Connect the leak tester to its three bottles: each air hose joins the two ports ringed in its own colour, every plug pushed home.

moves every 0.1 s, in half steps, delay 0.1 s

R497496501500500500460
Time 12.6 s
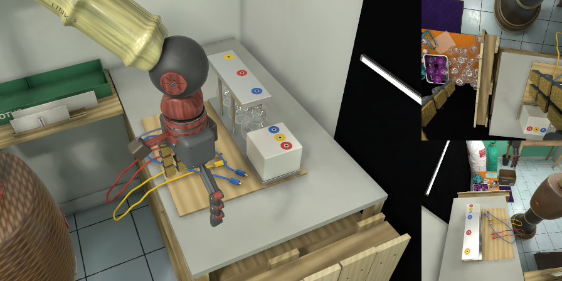C542 R483638367500600500447500585132e399507375

R499504510500504500460
R501514526500508500460
R507528545500512500500
R512538562501516498500
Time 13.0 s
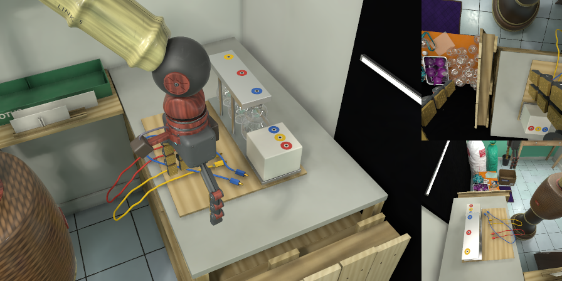C542 R485642371499600500452500588127e402509377

R514550575501522498460
R517558584501526498460
R518564593503528499460
R521570601503530499460
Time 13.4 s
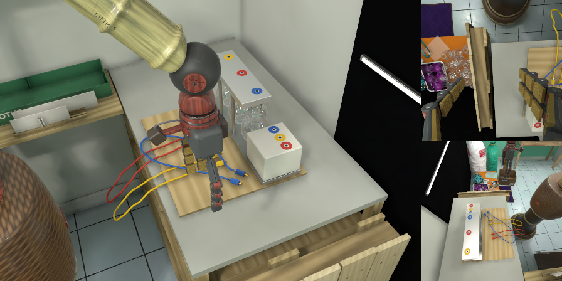C542 R489654389500600500468500595093e411514383

R521576607503532499460
R524580612503534499460
R525580615501536496460
R524582617501536496465
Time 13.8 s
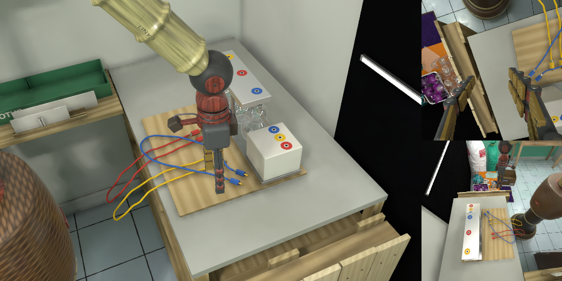C542 R494671411500600500492500600056e424525395

R524584617503534497500
R525586615503534497500
R525584609503534497500
R524580604501532496500
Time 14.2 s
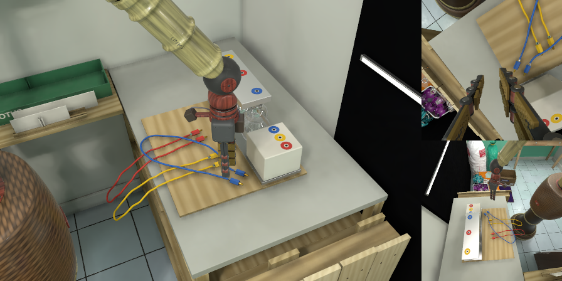C542 R499689435500600500517500599030e434541410

R523576595501530496500
R520572588501528496500
R517566576502524494500
R515558565502520494500
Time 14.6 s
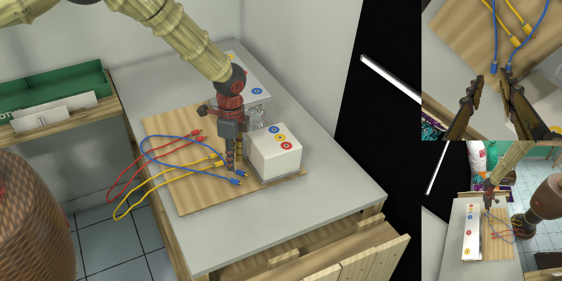C542 R504705454502600498536501593030e440557423

R512550549501516496500
R509542533501512498500
R507528517501508498500
hold
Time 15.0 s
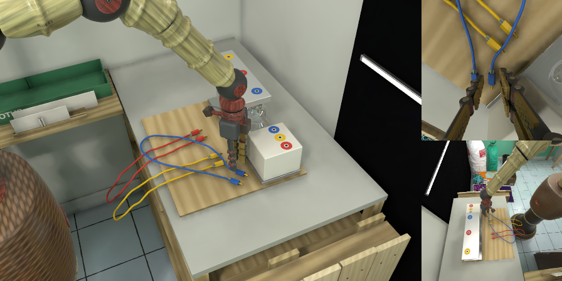C542 R506715462503600498545501589030e443567429

hold
hold
hold
hold
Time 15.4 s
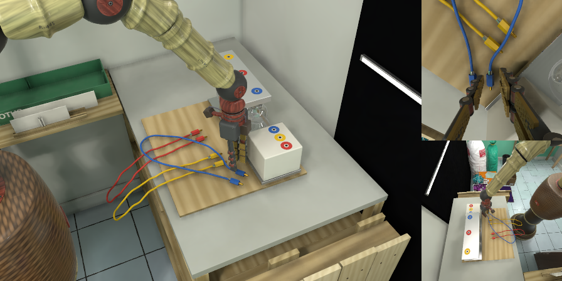C542 R506715462503600498545500589030e443567429

hold
R499494497
hold
hold
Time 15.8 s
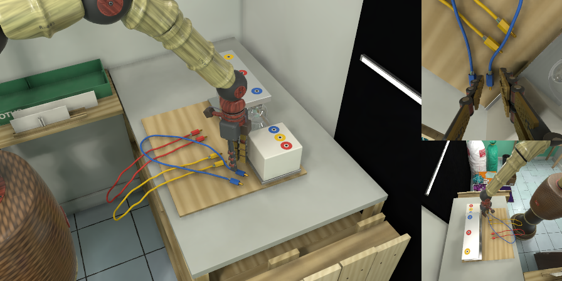C542 R506715462503600498545500589030e443566429

hold
hold
R499504497
R499510496
R498518495500502500500
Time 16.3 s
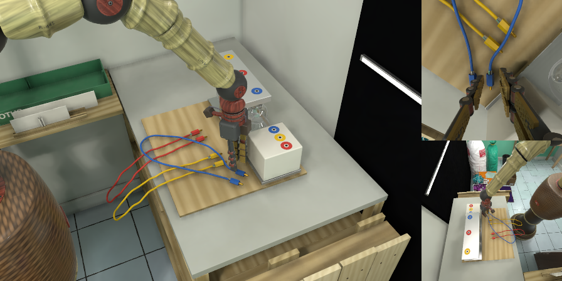C542 R506716462503600498545500589030e443567429

R499522496500504500500
R497524497
R499522497
R501512498
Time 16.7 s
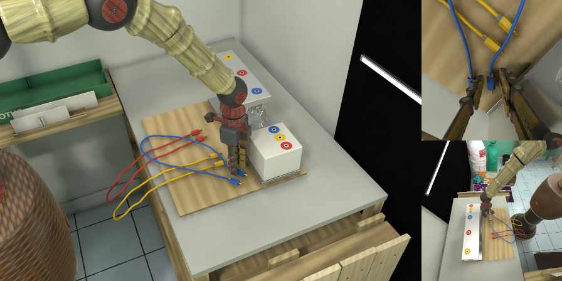C542 R506721462503600498547501588030e444572429

R499506497502500501469
R499502497
hold
R499498497
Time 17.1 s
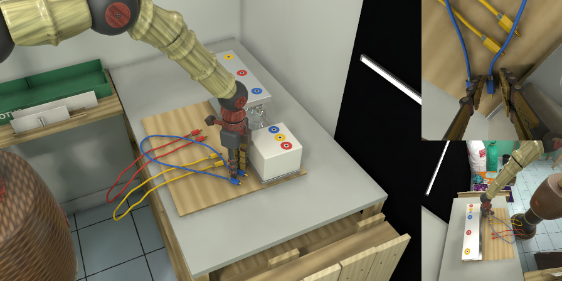C542 R506723462502600499547500588030e445573429

hold
hold
hold
hold
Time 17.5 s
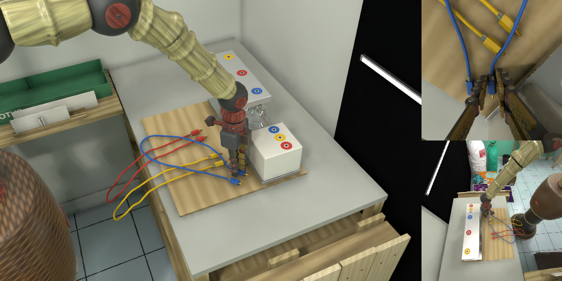C542 R506723462503600499547500588017e445573429

hold
hold
hold
hold
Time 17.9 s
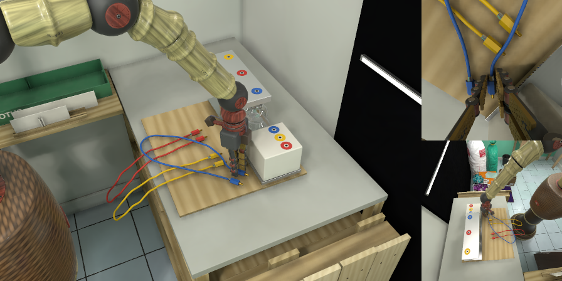C542 R506723462503600499547500588016e445573429

R497496497
hold
hold
hold
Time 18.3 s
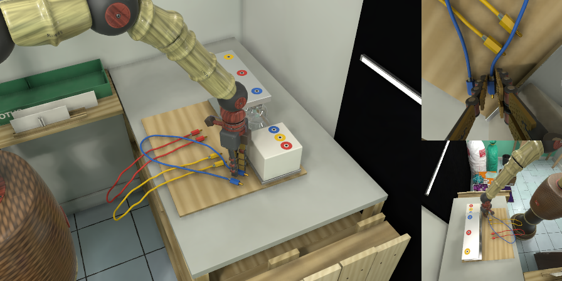C542 R506723462503600499547500588016e445573429

R491472501506512506500
R483446507516524514500
R476418513525538524500
R465406520534546531500
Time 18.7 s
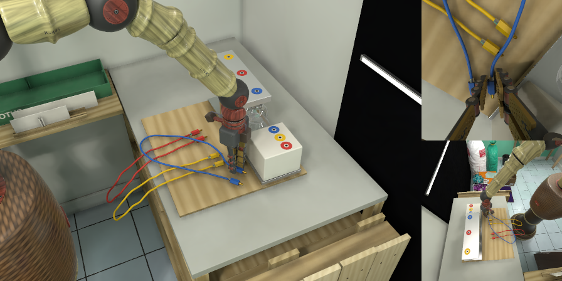C542 R504717463497600505557497582016e444566425

R466390530544552537500
R468380542552554540500
R478368550558552540500
R485364554564548535500
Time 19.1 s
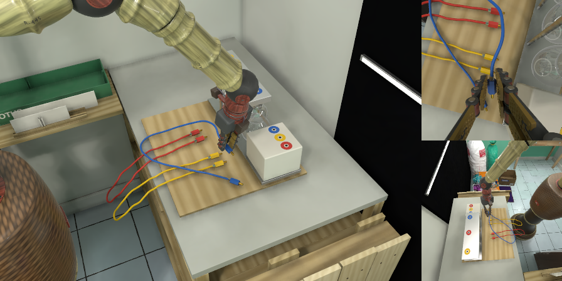C542 R497694470481590539584494554016e443554413

R500362555570546531500
R516366557573546528500
R534376554574546520500
R550390552572546513500
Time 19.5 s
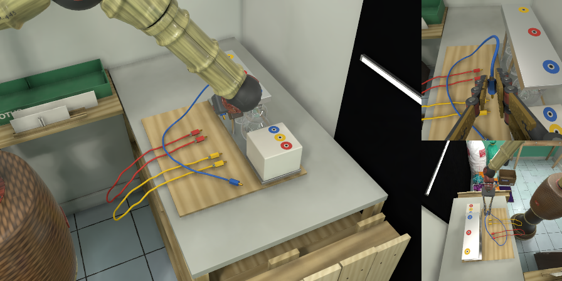C542 R498667481485557581598495521016e441549405

R559410544566546506500
R563432537559544502500
R560464528547542498500
R554494521537540496500
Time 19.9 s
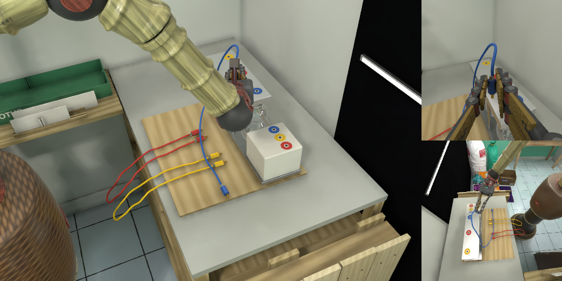C542 R511651490512518598599497488016e442556405

R546518514527538495500
R537532509521534495500
R528538506514528496500
R520534503507520498500
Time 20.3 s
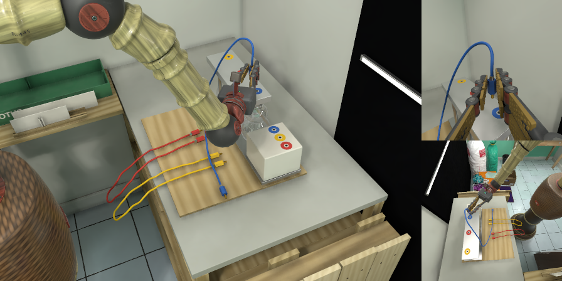C542 R521656493536500593593498464016e444568411

R510520501503512499500
hold
hold
hold
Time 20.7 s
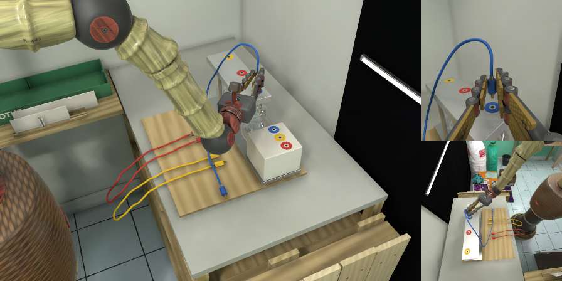C542 R523661494543498590590498457016e444570412

hold
R498504495
R496512492
R494516492
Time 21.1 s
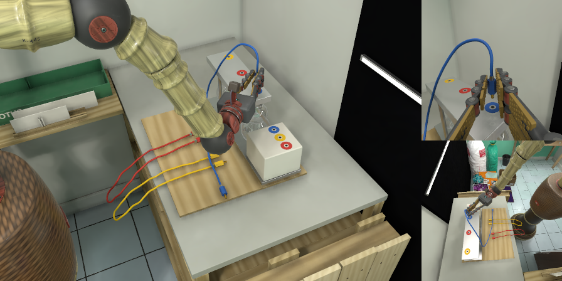C542 R522661493542498591591498458016e445571412

R496516494
R497512497
R499506502
R501502504
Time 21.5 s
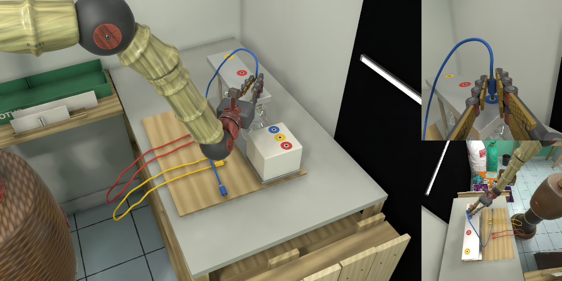C542 R522665493542498591591499458016e446574412

R501502504
R498504499
R499506497
R497514497
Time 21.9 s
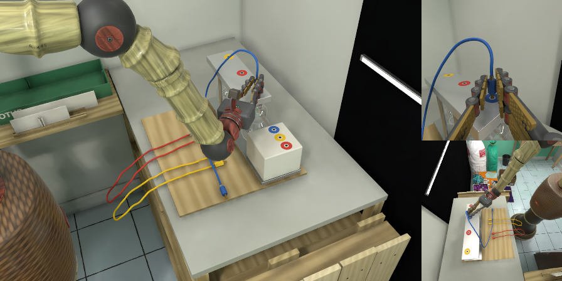C542 R522666493542498591591498458015e446575413

R497520497
R497526497
R497530497
R497534497
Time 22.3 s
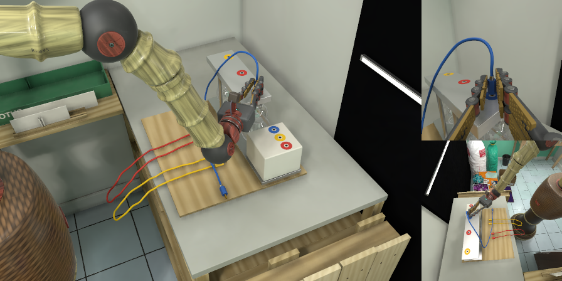C542 R522667493542496591591498458015e447579413

R497540497
R495540496
hold
hold
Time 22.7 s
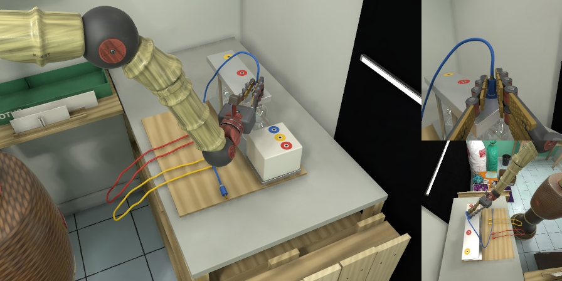C542 R523668493542493591591498458015e448581413

hold
R495544496
R495548496
R493548495
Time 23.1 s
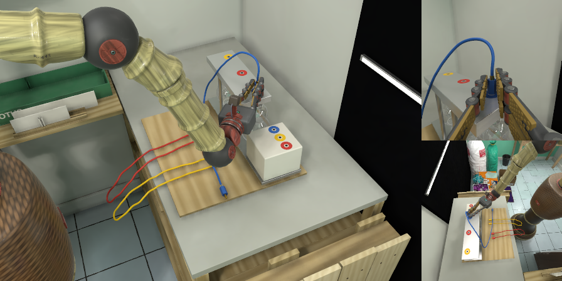C542 R523669493541493591591497458015e448583414

hold
hold
hold
R493528495
R493514495
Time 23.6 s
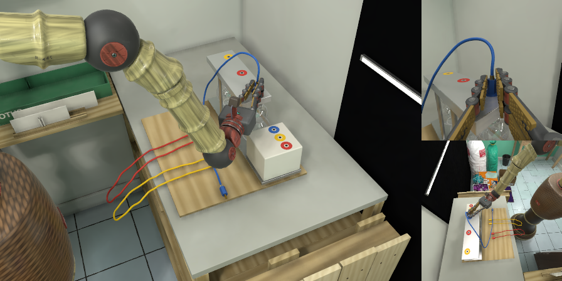C542 R523669493542493591591497458015e448582414

R494504494
R494496494494500506510
R494494494496500505509
hold
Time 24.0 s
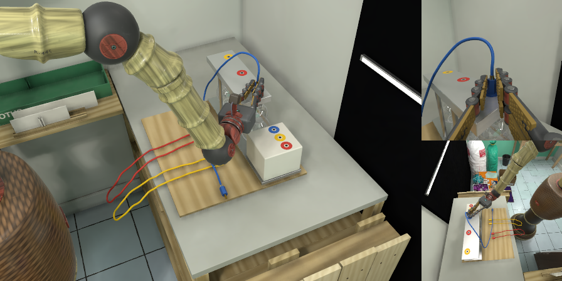C542 R523669493542497591591498458016e447578413

hold
hold
hold
R497494497
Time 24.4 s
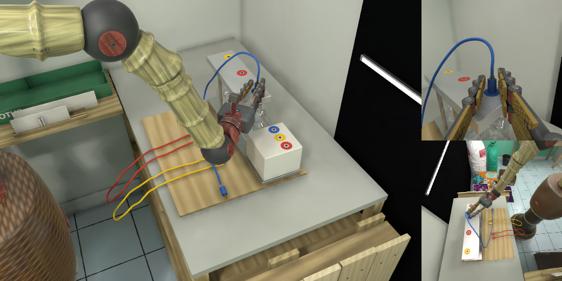C542 R522669493542498591591499458024e446577413

R495484485493498502500
R489474473485496505500
R479464458477492511500
R468468448469486515500
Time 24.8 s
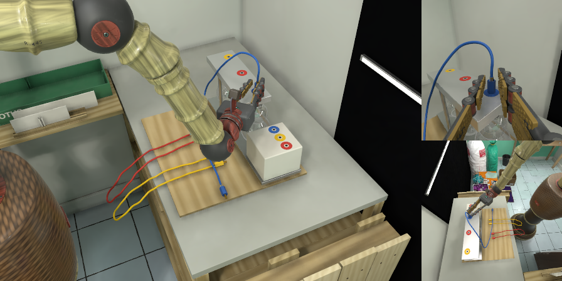C542 R520665488540508591592499460024e444567408

R454480439460482518500
R442500437448478520506
R435524439439476521500
R435544443434474519500
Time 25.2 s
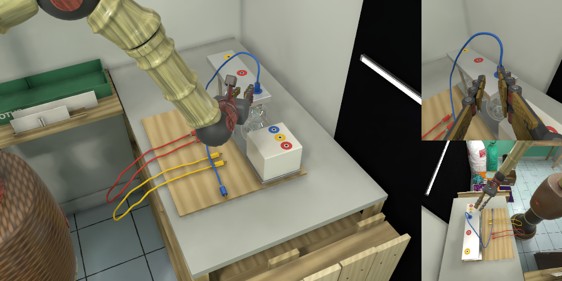C542 R509665475524543587596500474024e437546401

R437566446428472517500
R443576450425472514500
R450580455427474508500
R455578459432476506500
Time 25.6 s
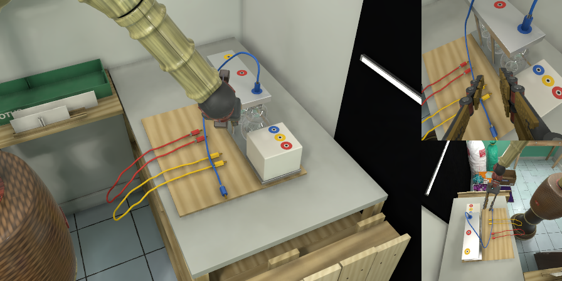C542 R497680465504582558600501492030e435538405

R460574463436476501500
R466572465439476498500
R473568469443476494500
R476566472445478493500
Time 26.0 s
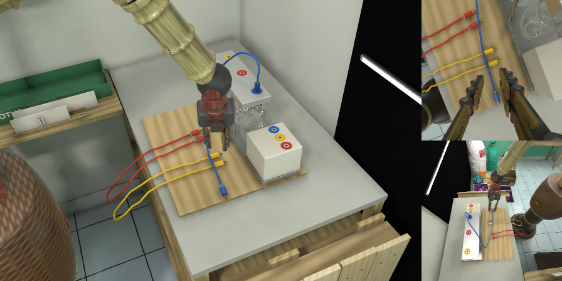C542 R491695457498598519600501509030e436541418

R483560477452480491500
R488550481458484492500
R495532485471488492500
R496514492485494495500
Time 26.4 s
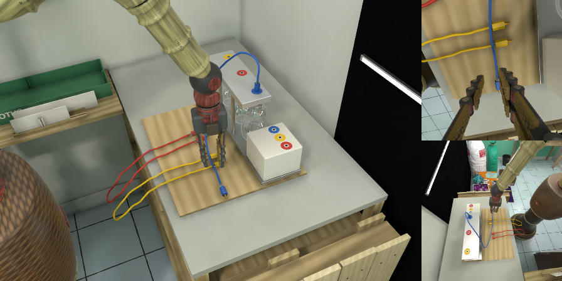C542 R488705453502600491598500520030e437548429

hold
hold
hold
hold
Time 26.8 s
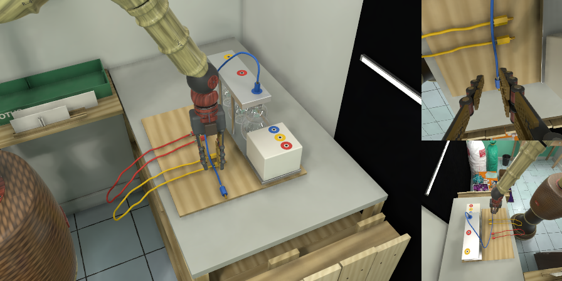C542 R488706453504599489598499521030e436549430

hold
R499500497
hold
R499498497
hold
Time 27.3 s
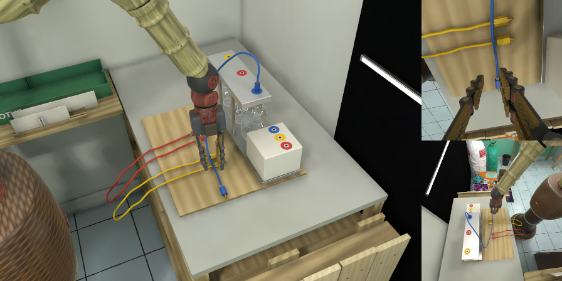C542 R488706453503599488598499521030e436549430

hold
R503496492502498501500
R507498486502496501500
R512500479504494501500
R516504474508494503500
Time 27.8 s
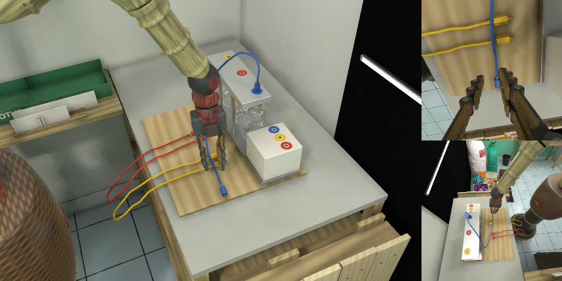C542 R489706452503599489597499523030e438549428

R517508470508494503500
R517514470508494503500
R513524475506494502500
R510534482504494501500
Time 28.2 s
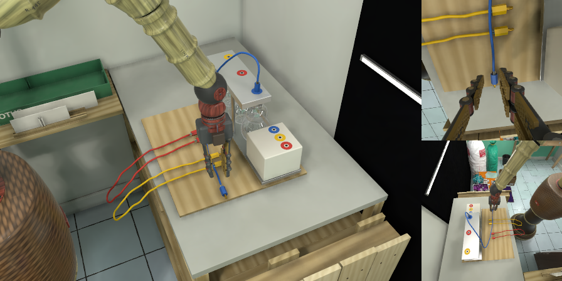C542 R493709446502600495596500527030e442552423

R504546489
R502550494503500499500
R499544497
R499530497500500500469
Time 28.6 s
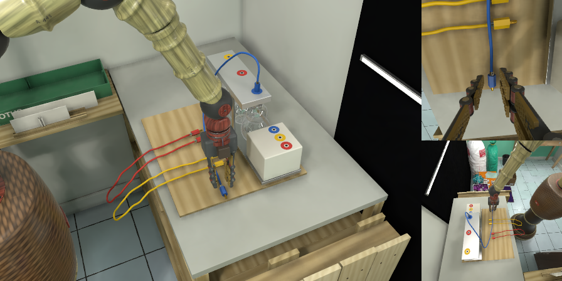C542 R494719445501600496596500529030e446560423

R498514499
R496504499
hold
hold
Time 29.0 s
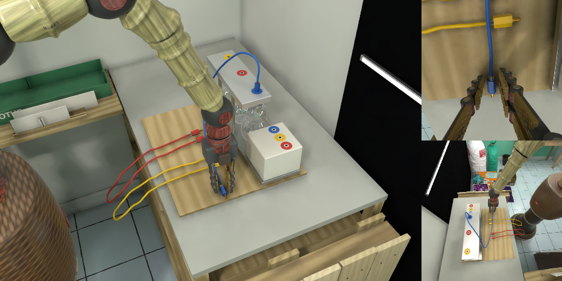C542 R494723445501600496596500529021e447562424

hold
hold
hold
hold
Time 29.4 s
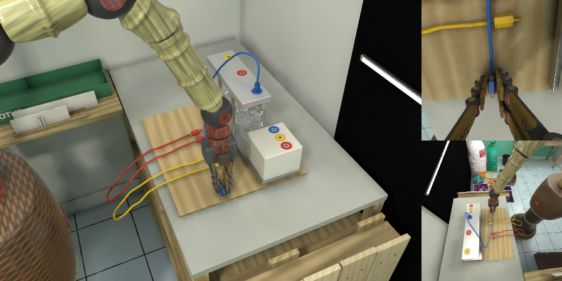C542 R494723445501600496596500529016e447562424

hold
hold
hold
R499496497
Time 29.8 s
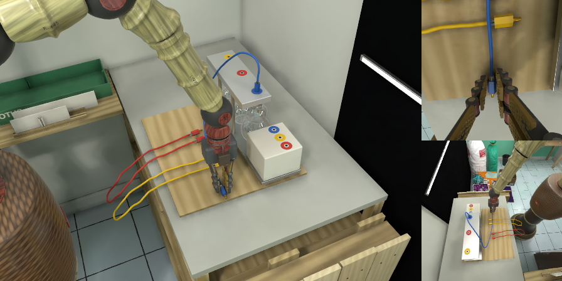C542 R494723445501600496596500529015e447562424

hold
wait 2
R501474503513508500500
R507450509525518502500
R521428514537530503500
